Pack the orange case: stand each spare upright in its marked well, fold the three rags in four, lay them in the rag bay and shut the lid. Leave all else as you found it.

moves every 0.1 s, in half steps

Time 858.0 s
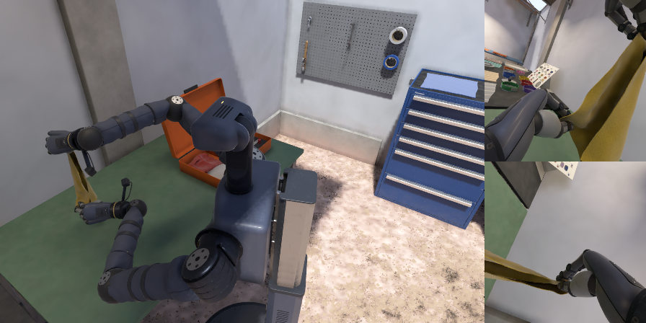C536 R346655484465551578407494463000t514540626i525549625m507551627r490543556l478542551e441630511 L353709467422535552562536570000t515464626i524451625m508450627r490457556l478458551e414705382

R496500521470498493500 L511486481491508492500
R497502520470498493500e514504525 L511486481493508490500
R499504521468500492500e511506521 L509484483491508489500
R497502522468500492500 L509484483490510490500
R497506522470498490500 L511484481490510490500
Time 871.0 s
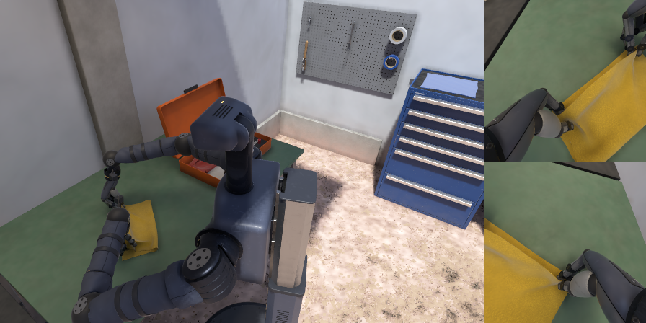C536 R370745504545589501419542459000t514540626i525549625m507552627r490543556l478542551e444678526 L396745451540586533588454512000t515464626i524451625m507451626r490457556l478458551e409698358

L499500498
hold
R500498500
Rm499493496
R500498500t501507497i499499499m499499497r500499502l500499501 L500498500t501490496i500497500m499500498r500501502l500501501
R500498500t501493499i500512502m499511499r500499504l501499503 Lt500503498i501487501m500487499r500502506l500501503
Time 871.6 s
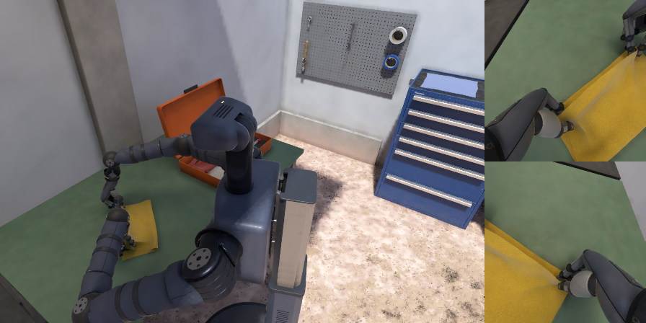C536 R370745504545589502419542459000t514540626i525549625m507552626r490542556l478541551e444678526 L396745451540586533588454512000t515464626i524451625m507450626r490458556l478459551e409698358

R500496500t501484499i500520501m500518499r500498508l501498507 L500496500t500512499i501481501m500481500l501503506
R500494500t502482499i500521500m500517500r500499505l500499504 L500494500t500515499i500481499m500481500l501502507
R500494500t500488500i499515499 L500494500t500511500i499488499m500489500r500500502
R499494498i499506499r500500502l500500502 L499496498t500504500i499496499m500496500r500500502
R499496498t500499500l501499503 L499496498r500500502
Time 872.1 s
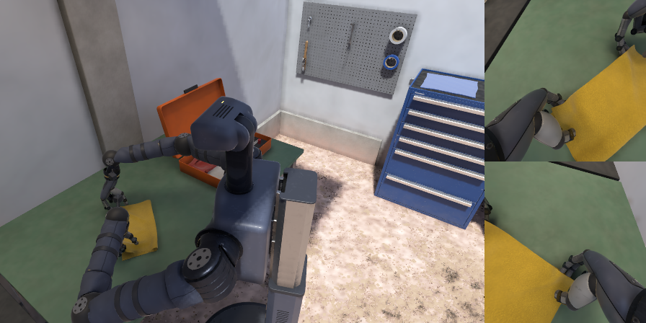C536 R370744504545589502419541459034t515522625i524572626m506571625r490540563l478539557e444678526 L396744451540586533588454512033t515477624i524429625m507429625r490459563l479461559e408697358

R499496498r500500502 L497494500r500500502
R497494500r500500502l500500501 L497494500r500500502
R496492498 L496492498
R495490496 L495490496r500500501
R492486496 L492486496
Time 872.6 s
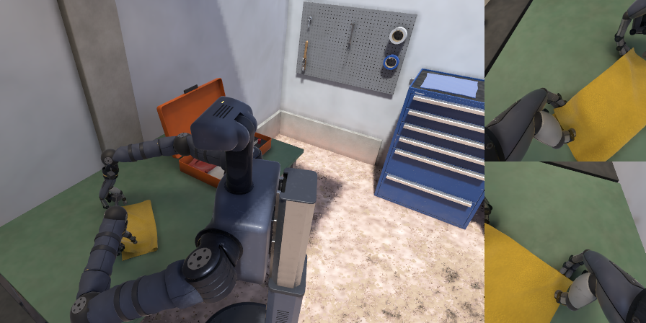C536 R369742504545589502419542459034t515523624i524571626m506571625r490540566l478539559e443677525 L395742451540586533588454512033t515477625i524430625m507429626r490459565l479461559e408696358

R489480496 L489482496
R488476494 L488476494
R489470496 L489470496
R492464496500502500500 L490464497
R503462500498508504500 L487462503503506508500
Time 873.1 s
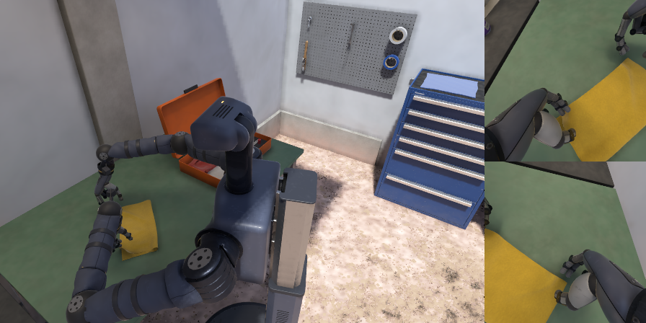C536 R366736503545589501418541460034t515523624i524571626m506571625r490540566l478539559e441674523 L392736450540586533588454512033t515477625i524430625m507429626r490460566l479461559e407693357

R514462502497514510500 L482462506505514516500
R524464505497520512500e545478556 L479464509505516519500e491474495
R527466502495522514500 L479466511505518519500
R529470498497524512500 L479470511507520520500
R531476494499524511500 L481476512508520517500
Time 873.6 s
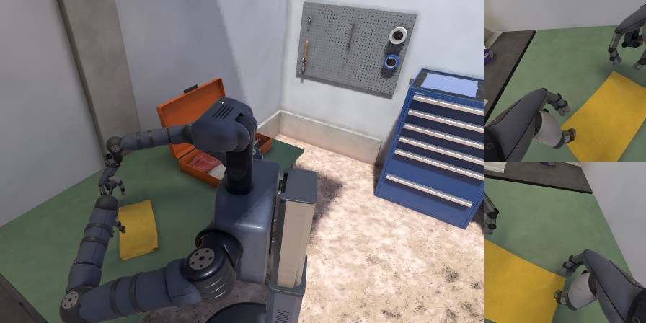C536 R371726503534594492409531474034t515523624i524571626m506571625r490540566l478539559e453669536 L386726452530590532595469496033t515477625i524430625m507429626r490460566l479461559e405688356

R521486494499516508500 L489486509506514511500
hold
R500500500
hold
Rt500496500i500504500m500504500 Lt500504500i500496500m500496500
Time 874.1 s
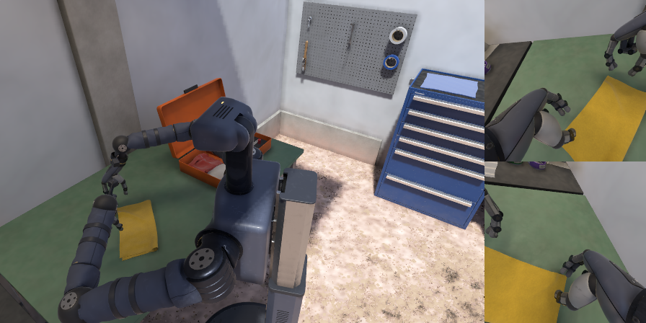C536 R374725502530595489406528480034t515523624i524571626m506571625r490540566l478539559e457669540 L384725453528590532596474490033t515477625i524430625m507429626r490460566l479461559e405687355

R504498499500502500500t500488500i500512500m500512500 L500500500503504500500t500512500i500487500m500488500
R509500498501506502500t500485500i500515500m500515500 L500500503503506500500t500515500i500485500m500485500
R512500496502510503500 L496500505504510502500i500489500
R516500495501514504500 L496500508505514504500
R522498493502518506500 L494500512508520504500
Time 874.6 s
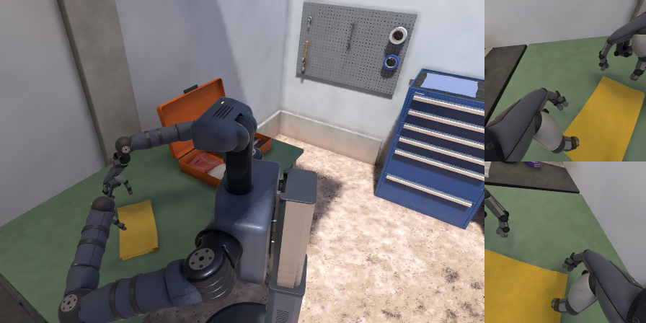C536 R376725501527595488404526487064t515507624i524587626m506587625r490540566l478539559e460668542 L384725454529590533595476482064t515492625i524414625m507413626r490460566l479461559e405688354

R528500491503522508500 L494500515509524505500t500501500
R531500488503524508500 L494500515509526505500
R531500488503526508500 L492500516512526506500
R531500488503526508500 L491500515512528506500
R533500490503526508500 L491502515512528506500
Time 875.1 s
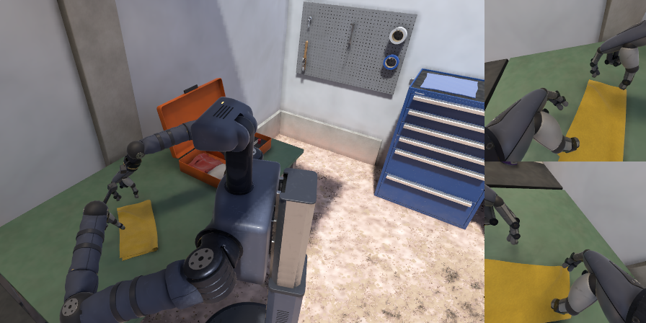C536 R383725498517598486402519510065t515507624i524587626m506587625r490540566l478539559e467667547 L382725459533588534589483457065t515493625i524413625m507413626r490460566l479461559e406690353

R534500489503526508500 L492500516512528506500
R533500487503526508500e517494509 L493500518510528507500
R531502488503526508500e512496506 L492500516510528507500
R531500488503526508500e508496504 L492502516512528506500
R533500487503526508500e508504504 L492502516511528504500
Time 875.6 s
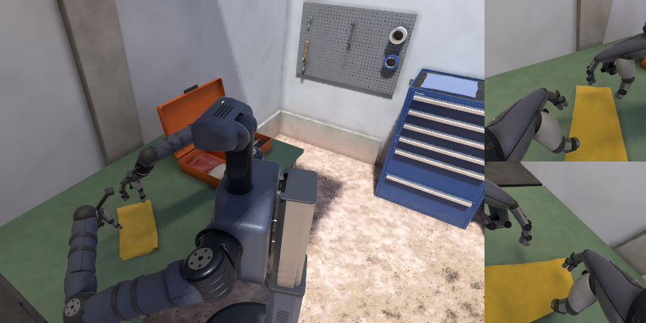C536 R392725495506599486406511534065t515507624i524587626m506587625r490540566l478539559e472667549 L380725463537587533575493434065t515493625i524413625m507413626r490460566l479461559e407692355

R531500488503526508500e504504502 L492500516511526504500
R530500490502524506500 L492498516510526507500
R528502491502522506500 L493502513509524505500
R525502490504520505500 L493502510508520504500
R521502491504518505500 L496500511508518504500
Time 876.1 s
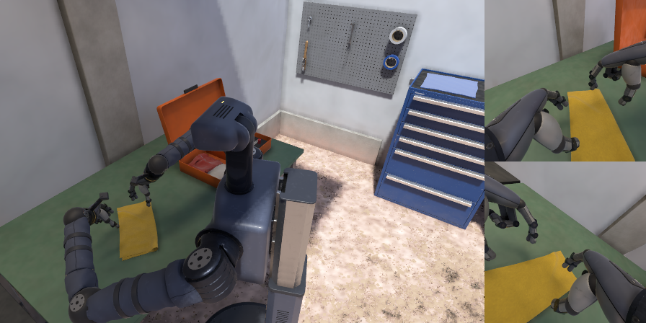C536 R399725493497599488416503554065t515507624i524587626m506587625r490540566l478539559e472668549 L378725467541585532558503419065t515493625i524413625m507413626r490460566l479461559e407694360

R517500492502514503500 L496500508505514504500
R512500493501510502500 L496500508505512504500
R509498495501506502500 L496500505504508502500
R506500498501504502500 L498500504503506500500
R503500498
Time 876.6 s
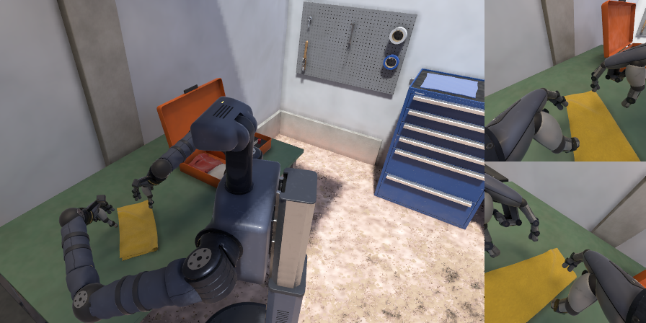C536 R402725491493599490421500561065t515507624i524587626m506587625r490540566l478539559e470669548 L377725469542585532550508413065t515493625i524413625m507413626r490460566l479461559e407696364

R502500499500502500500 L500500500
hold
hold
hold
B500500499
R499500498 L500500497 B500500498
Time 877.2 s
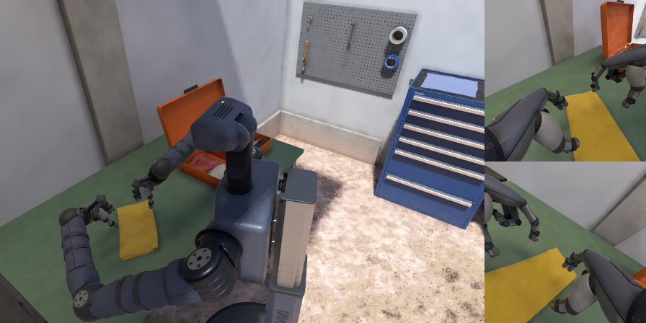C536 R402725491493599490421500562065t515507624i524587626m506587625r490540566l478539559e470669548 L377725469542585531549508413065t515493625i524413625m507413626r490460566l479461559e407696364

L499500496 B500500496
R499500496500498500500 L499500496 B500500495
R498500494 L499500496500498500500 B500500494
R495500494500498500500 L497500492 B500500493
R494500492500498500500 L496500488500498500500 B500500491
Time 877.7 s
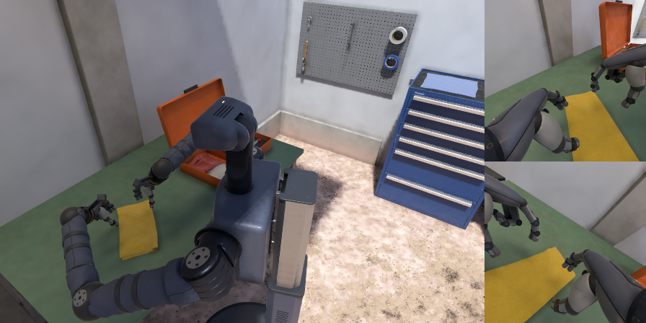C536 R403725492493599491422500562065t515507624i524587626m506587625r490540566l478539559e472669548 L378725470543585531548508413065t515493625i524413625m507413626r490460566l479461559e407696364

R493500490 L495500486500496500500 B500500490
R493500488500496500500 L493500485 B500500489
R491500485500496500500 L494500482500496500500 B500500487
R489500483500496500500 L494498479500496500500e497494477 B500500486
R488500481500496500500 L492500476500496500500 B500500485
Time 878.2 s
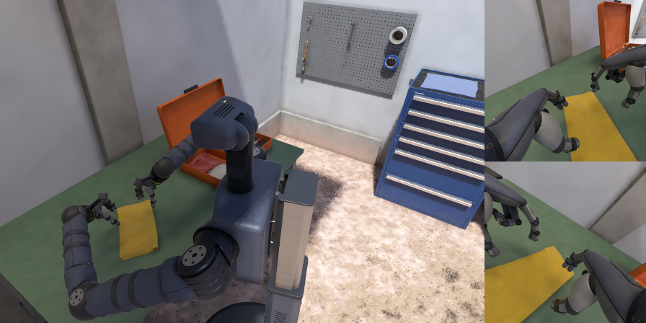C536 R404725494493599491423500563065t515507624i524587626m506587625r490540566l478539559e474670548 L379725472543585531547508412065t515493625i524413625m507413626r490460566l479461559e404696365

R485498481500494500500 L489498476500494500500 B500500485
R484498479500494500500 L489500473500494500500 B500500483
R485500477500494500500e476492488 L490500470500494500500 B500500482
R483500475500494500500e476494488 L488500469500494500500 B500500481
R479498473498492501500 L487500467500494500500 B500500481
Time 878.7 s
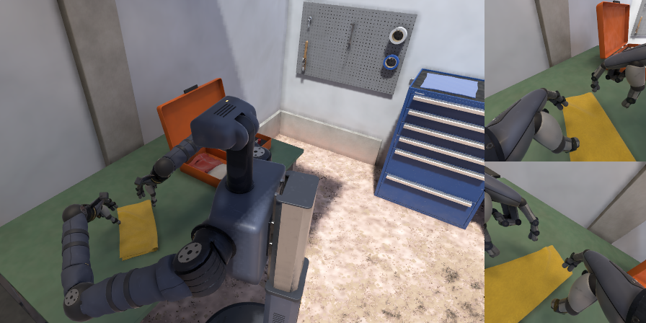C536 R405725495493599491423501564065t515507624i524587626m506587625r490540566l478539559e476669548 L379725473543585530547508412065t515493625i524413625m507413626r490460566l479461559e401696364

R481500472500492500500 L486500465500494500500 B500500480
R481500472501492502500 L486500465500492500500 B500500479
R478500471501494502500 L486498465500492500500 B500500478
R477500470500492500500 L485500461500492500500 B500500477
R477500467500492500500 L484500459500492500500 B500500477
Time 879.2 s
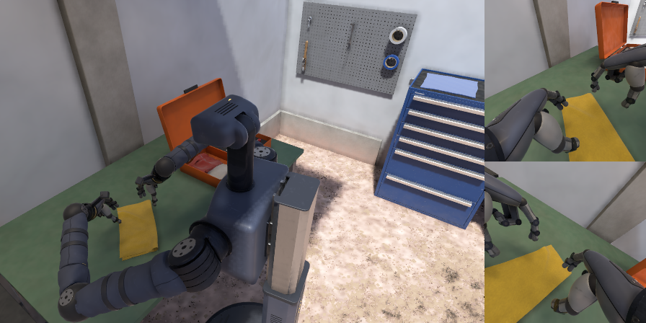C536 R405725496493599491424500565065t515507624i524587626m506587625r490540566l478539559e479670547 L380725474543585530546508411065t515493625i524413625m507413626r490460566l479461559e398696364

R477498467500492500500 L483500458500492500500 B500500476
R476498465500490500500e468494482 L483500458500492500500 B500500476
R476500465498490501500 L484500457499490498500e503492458 B500500475
R475500464498490501500 L483500455499490498500 B500500475
R475500464500490500500 L482498453500490500500 B500500475
